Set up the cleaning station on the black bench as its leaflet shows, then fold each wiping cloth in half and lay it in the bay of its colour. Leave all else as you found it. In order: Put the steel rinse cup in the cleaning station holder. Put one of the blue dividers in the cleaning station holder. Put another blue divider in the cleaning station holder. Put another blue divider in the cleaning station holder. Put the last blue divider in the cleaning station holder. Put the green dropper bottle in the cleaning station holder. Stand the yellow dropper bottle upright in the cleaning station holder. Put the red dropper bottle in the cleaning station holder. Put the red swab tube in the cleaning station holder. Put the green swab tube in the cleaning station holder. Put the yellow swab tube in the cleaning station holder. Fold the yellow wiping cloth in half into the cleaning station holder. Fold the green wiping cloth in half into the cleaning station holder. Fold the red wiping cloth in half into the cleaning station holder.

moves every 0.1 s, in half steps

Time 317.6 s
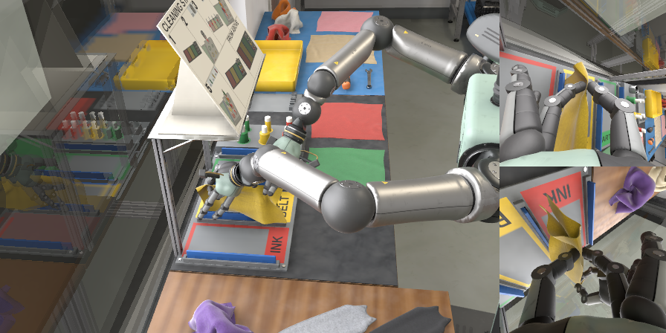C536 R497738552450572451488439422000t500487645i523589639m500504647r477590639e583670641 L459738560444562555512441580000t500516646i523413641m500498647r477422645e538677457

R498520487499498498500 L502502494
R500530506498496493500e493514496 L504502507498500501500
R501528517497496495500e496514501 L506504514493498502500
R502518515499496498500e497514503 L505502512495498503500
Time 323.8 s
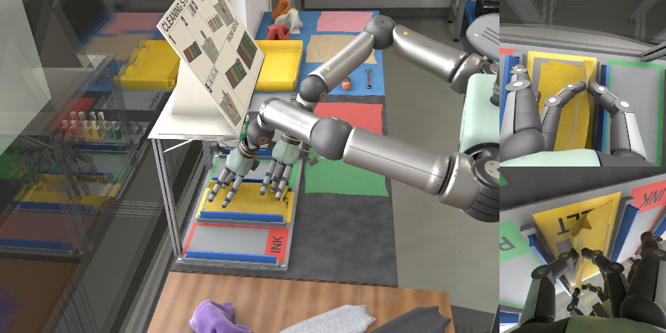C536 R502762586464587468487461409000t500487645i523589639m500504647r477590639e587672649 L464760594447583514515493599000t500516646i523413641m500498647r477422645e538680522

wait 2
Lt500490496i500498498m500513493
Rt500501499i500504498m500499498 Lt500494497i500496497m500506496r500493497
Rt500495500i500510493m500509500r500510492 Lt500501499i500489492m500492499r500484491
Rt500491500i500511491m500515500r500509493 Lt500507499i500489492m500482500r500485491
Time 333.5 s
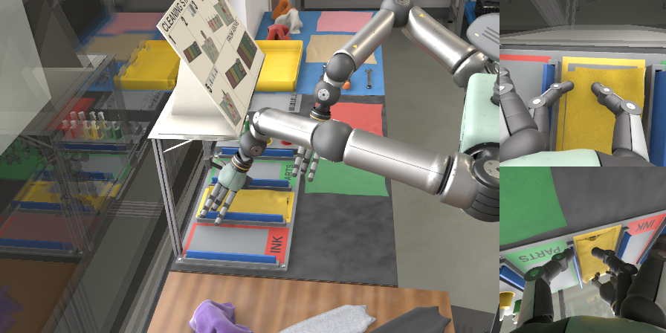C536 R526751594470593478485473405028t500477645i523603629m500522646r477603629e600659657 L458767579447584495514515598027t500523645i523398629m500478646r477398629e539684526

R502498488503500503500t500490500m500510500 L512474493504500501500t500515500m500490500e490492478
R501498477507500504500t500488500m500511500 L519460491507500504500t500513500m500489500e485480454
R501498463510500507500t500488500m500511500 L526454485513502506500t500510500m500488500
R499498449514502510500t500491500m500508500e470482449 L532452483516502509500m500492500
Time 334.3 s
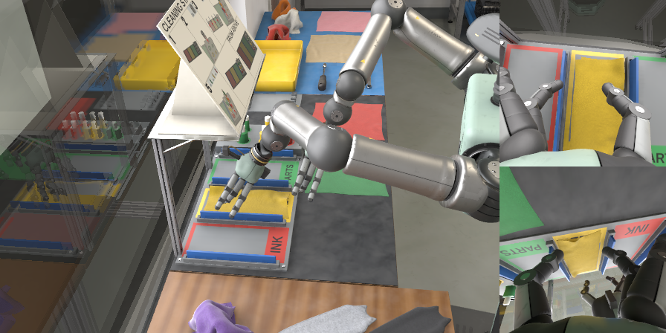C536 R524751577459591494486487402061t500460645i523603629m500538646r477603629e589653637 L471751574440579510515499599061t500540645i523398629m500461647r477398629e534672499

R497502441514502510500 L550478486509500499500
R499502456510502507500 L539484489505500497500
R499500475506500506500 L525490495502500499500
R501500490 L513494500
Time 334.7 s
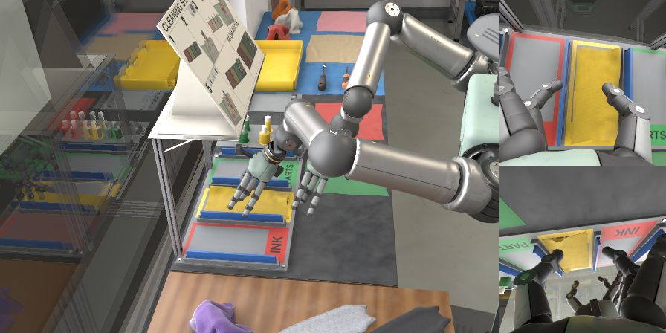C536 R522752566453588502486495401061t500460645i523603629m500539646r477603629e584652623 L480748571440579515515493599061t500540645i523398629m500461647r477398629e535669492

hold
hold
hold
hold
L502498501
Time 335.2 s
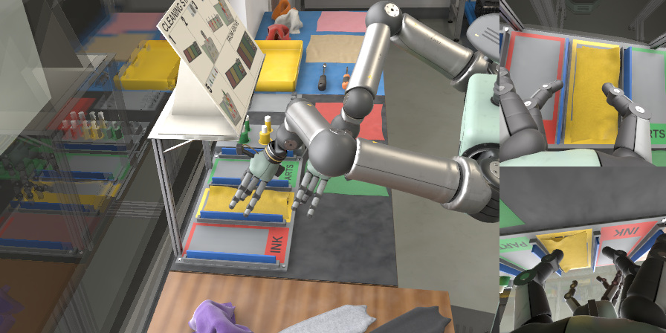C536 R522752566453588502486495401061t500460645i523603629m500539646r477603629e583652623 L480747571440579514515493599061t500540645i523398629m500461647r477398629e535669492

R503498503
hold
hold
hold
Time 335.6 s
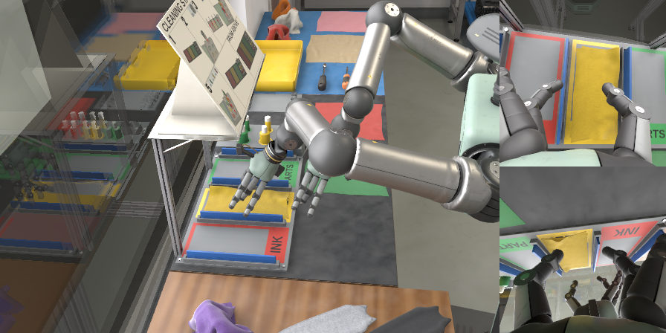C536 R522752567453588502486495401061t500460645i523603629m500539646r477603629e584652623 L480747571440579514515493599061t500540645i523398629m500461647r477398629e535669492

B498498500
B491491500
B482481500
B472470500
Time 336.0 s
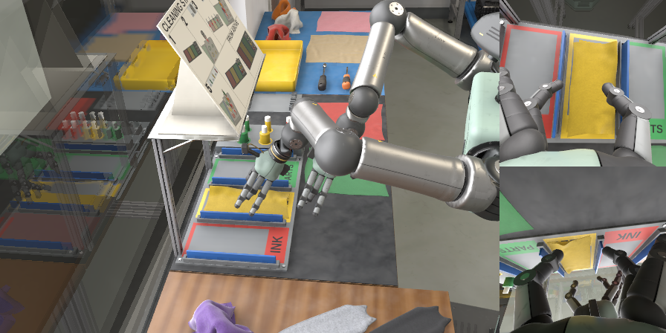C536 R528752570453588502486495401061t500460645i523603629m500539646r477603629e589652626 L486748574440579514515493599061t500540645i523398629m500461647r477398629e540669494

L512490508 B465463499
B460458499
B460458500
B462460500
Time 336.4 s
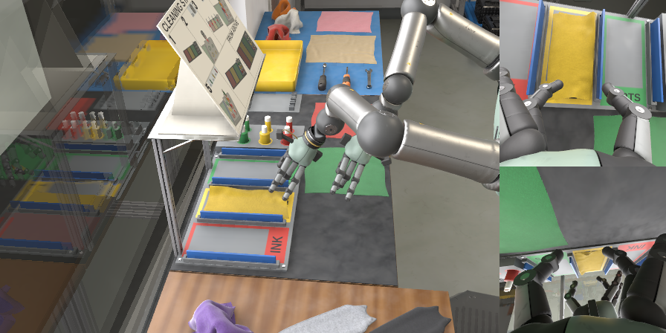C536 R552751582452588502486494401061t500460645i523603629m500539646r477603629e610652637 L510747587440579514515494599061t500540645i523398629m500461647r477398629e561669506

B467465500
B473472499
B483482500
B492491500
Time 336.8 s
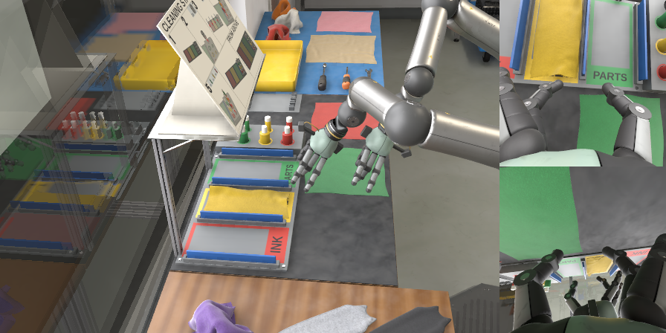C536 R565751590452588502486494401061t500460645i523603629m500539646r477603629e625652645 L523747595440579514515494599061t500540645i523398629m500461647r477398629e576669515

B498491500
B499480500
B496464500
B494452500
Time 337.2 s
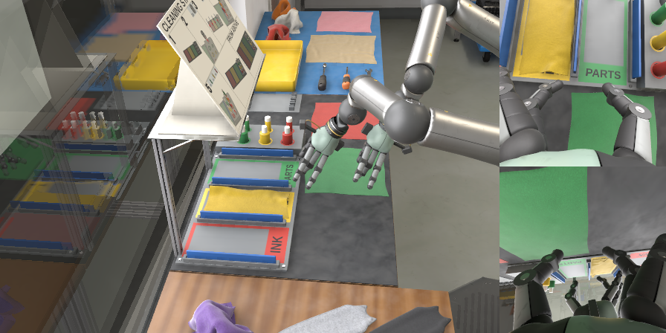C536 R568752598453588503486495401061t500460645i523603629m500539646r477603629e629652653 L526748603441579515515493599061t500540645i523398629m500461647r477398629e580669522

B493445499
B493447500
B494455500
B496468500
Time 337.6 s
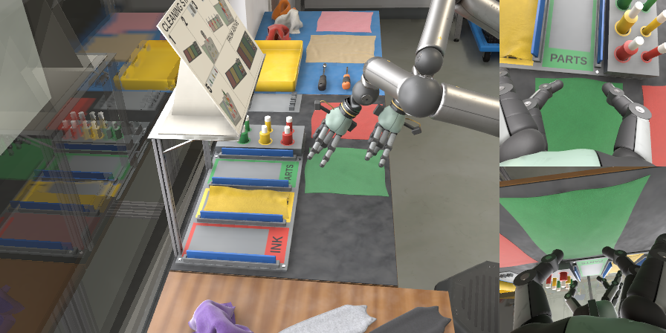C536 R579752620453588502486494401061t500460645i523603629m500539646r477603629e640652674 L537747625440579514515494599061t500540645i523398629m500461647r477398629e590669543

B498484500
hold
hold
hold
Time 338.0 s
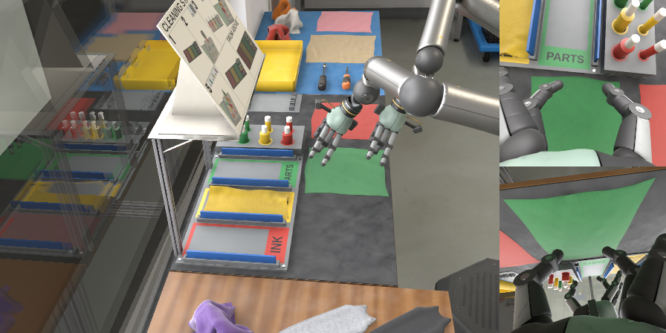C536 R580752620453588502486495401061t500460645i523603629m500539646r477603629e641652677 L537747625440579514515493599061t500540645i523398629m500461647r477398629e592669546

hold
hold
hold
hold
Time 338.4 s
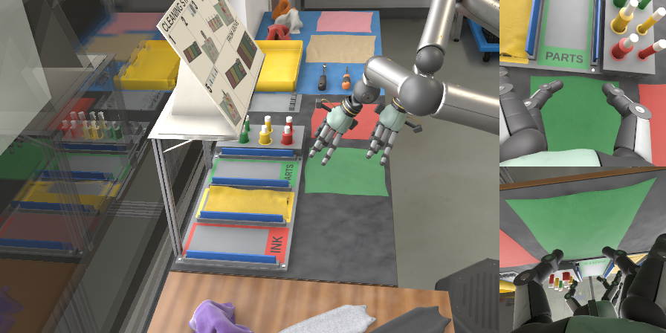C536 R580752621453588502486494401061t500460645i523603629m500539646r477603629e641652677 L538747626440579514515494599061t500540645i523398629m500461647r477398629e592669546

hold
R502504499501500496500 L502506499497500495500
R504512499500500492500 L504512499497500489500
R504518499501500490500 L502520499495500482500
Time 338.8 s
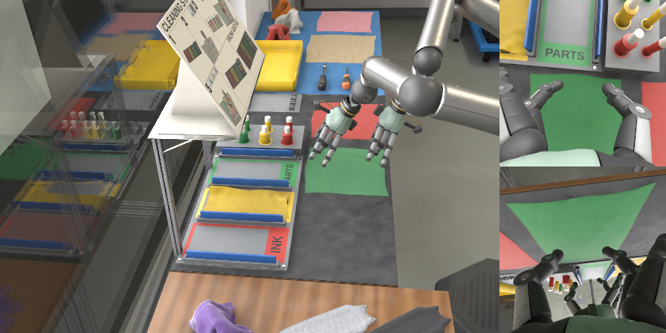C536 R580754621456590502485495401061t500460645i523603629m500539646r477603629e641653677 L538749625445582513515494599061t500540645i523398629m500461647r477398629e592669547

R503522497502500486500 L502526499494500479500
R504524495501500484500 L502528499493500477500
R506524495500498485500 L503528497493500477500
R507522498500498485500 L504528499493502477500
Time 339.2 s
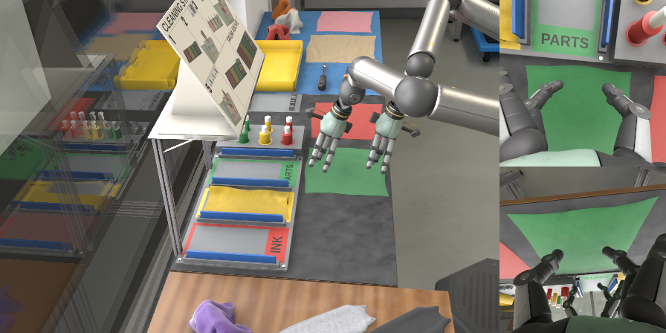C536 R581759620467594503486498401061t500460645i523603629m500539646r477603629e638656674 L538756625460591508514497599061t500540645i523398629m500461647r477398629e591673552

R505522497500500485500 L504528499494500477500
R505526497502500488500 L502528499495500482500
R505526497502500492500 L503530497496500486500
R505528497501500496500 L505528497497500491500
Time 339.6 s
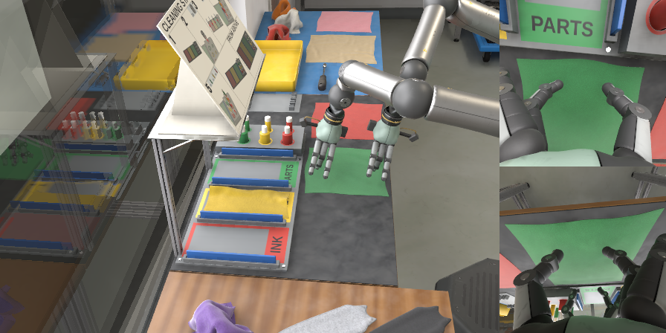C536 R582765619475597504486500401061t500460645i523603629m500539646r477603629e635660672 L539763625473596505514499599061t500540645i523398629m500461647r477398629e591677557

R504528499501500498500 L504528499498500493500
R502520501501500498500 L502522499497500495500
R502514499e495508494 L502514499
Re499502498 L504506499
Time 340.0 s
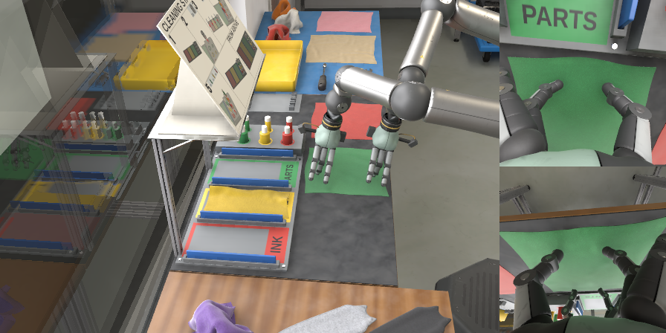C536 R582770619476597504486501401061t500460645i523603629m500539646r477603629e634663670 L539768624476597504514500599061t500540645i523398629m500461647r477398629e591680559

L504502499500500500500
L502498501
hold
R502500501
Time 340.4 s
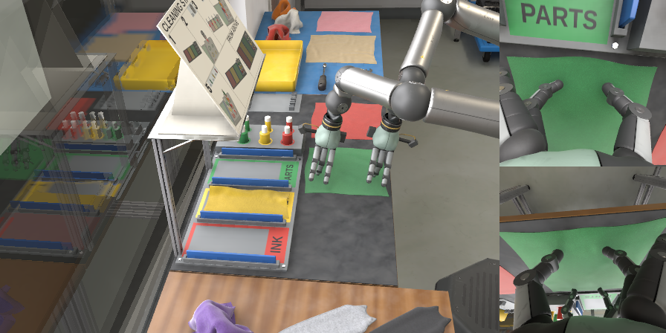C536 R582770619476597504486501401061t500460645i523603629m500539646r477603629e634663670 L539768624476597504514500599061t500540645i523398629m500461647r477398629e591680559

R502506501 L502504501
R502510501 L502510499
R502510501 L502512499
R502508501 L502510501
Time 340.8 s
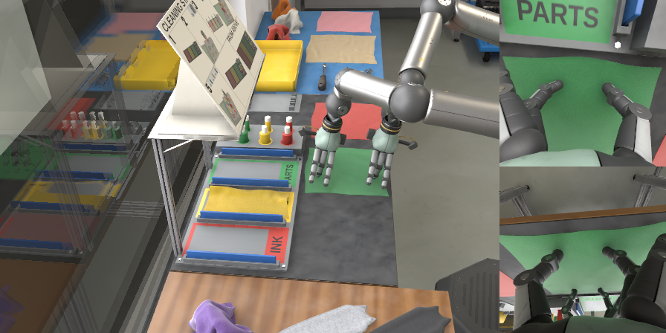C536 R582772619476597504486501401061t500460645i523603629m500538646r477603629e633665670 L539770624476597504514500599061t500540645i523398629m500461647r477398629e591681560

R502506501 L504506501
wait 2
Rm500502501 Lt500501500
R503504503
L502504499
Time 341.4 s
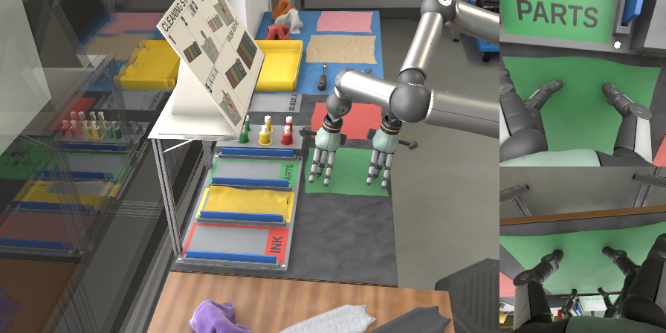C536 R582772619476597504486501401061t500460645i523603629m500539646r477603629e633665670 L539770624476597504514500599061t500540645i523398629m500461646r477398629e591681560

R502502501
hold
Rt500499501
Lt500502499
Rt500499500m500502501
hold
Lt500500501
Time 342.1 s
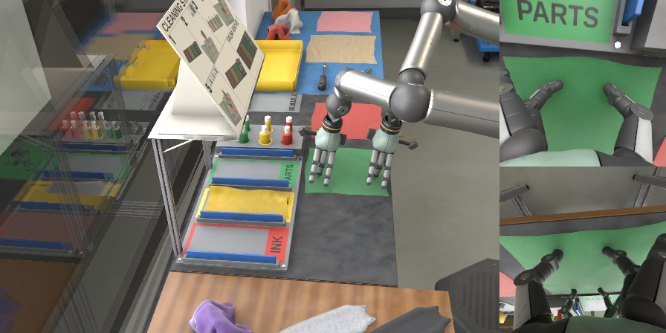C536 R582772619476597504486501401061t500459645i523603629m500538647r477603629e633665670 L539770624476597503514500599063t500542644i523398629m500461646r477398629e591681560

Lt500499501
R502504501 L502502501498500499500
Rm500503500
L502504499t500499500
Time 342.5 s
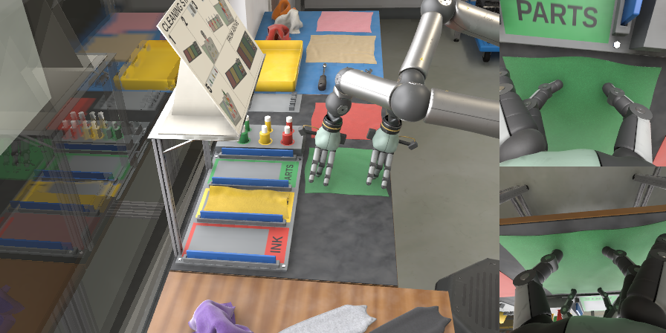C536 R582772619476597504486500401062t500459645i523603629m500538647r477603629e633665670 L539770625476597503514501599062t500541645i523398629m500461647r477398629e591681561

hold
L502504499
hold
Rt500501500m500503501
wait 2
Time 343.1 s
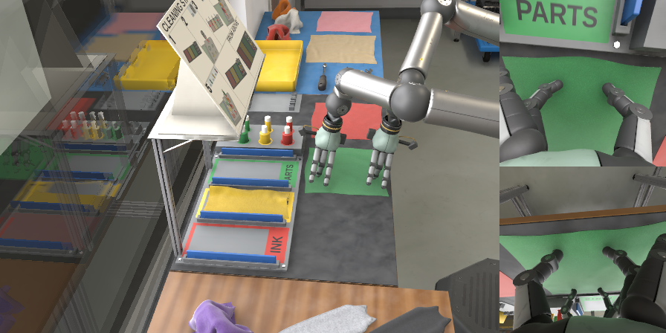C536 R582772619476597504486501401062t500459645i523603629m500539646r477603629e633665670 L539770625476597503514500599062t500541645i523398629m500461647r477398629e591681560

Rt500503500m500497500 L502504499500500500500t500496500m500504500
Rt500505500m500495500 Lt500495500m500505500
hold
Rt500505500m500495500 Lt500495500
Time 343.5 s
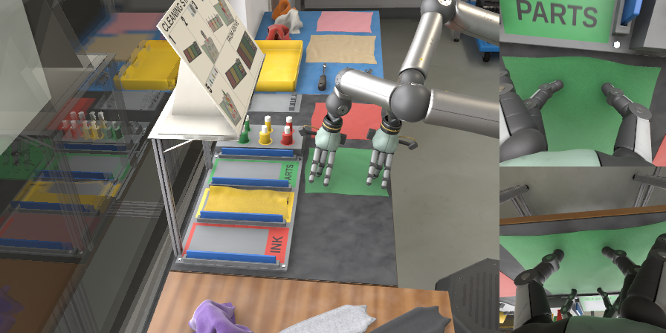C536 R582772619476597504486501401059t500462645i523603629m500538646r477603629e633665670 L539770625476597504514500599059t500539645i523398629m500462647r477398629e591681560

Rt500505500 Lm500505500
Rt500505500m500495500 Lt500495500
Rt500505500 Lm500505500
R502502501t500505500 Lt500495500m500505500
Rt500505500m500495500 Lt500495500m500505500
Rt500505500m500495500
Rt500506500m500495500 Lt500495500m500505500
Rm500495500 Lt500495500m500505500
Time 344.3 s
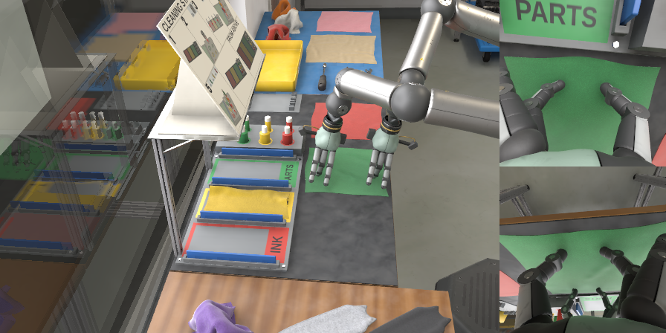C536 R582772619476597505486501401050t500466645i523603629m500534647r477603629e633665670 L539770625476597504514500599055t500537645i523398629m500464647r477398629e591681560

Rt500506500m500495500 Lt500495500m500505500
Rt500506500m500495500 L501504496t500495500m500505500
Rt500506500m500495500 Lt500494500m500505500
R502504501498500499500t500506499m500495500 Lm500506500
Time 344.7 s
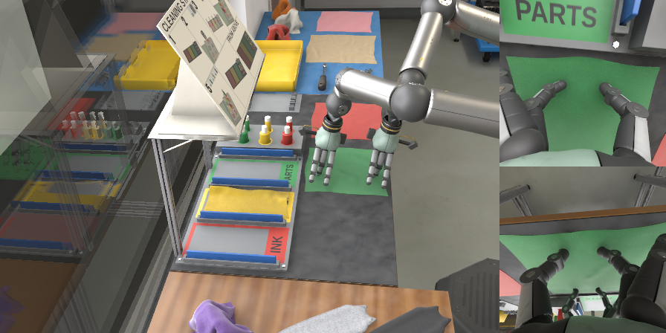C536 R582772619476597505486501401043t500469646i523603629m500530647r477603629e633665670 L539770625476597504515500599050t500535646i523398629m500467647r477398629e591681560

R502502499t500507499m500495500
Rm500495500 Lt500494499m500506499
Rt500506500m500495500 L501502496
R502504499t500506500m500494500 Lm500506500
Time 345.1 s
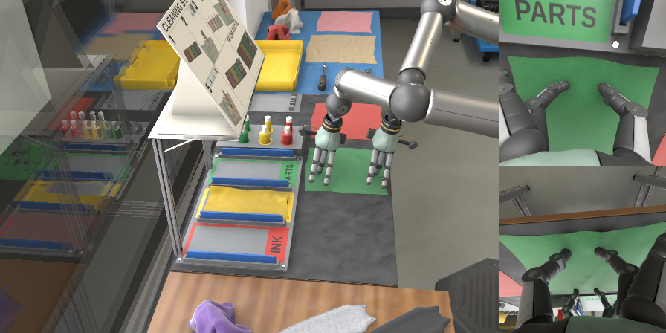C536 R582772619476597504486501401035t500473645i523603629m500525647r477603629e633665670 L539770625476597504515500599042t500533645i523398629m500473646r477398629e591681560

Rt500506500m500494500 Lt500494500m500505500
Rt500506500m500494500 Lm500505500
Rt500507499m500494499 Lt500495500m500505500
R501504496t500507499m500494499 Lt500494500m500505500
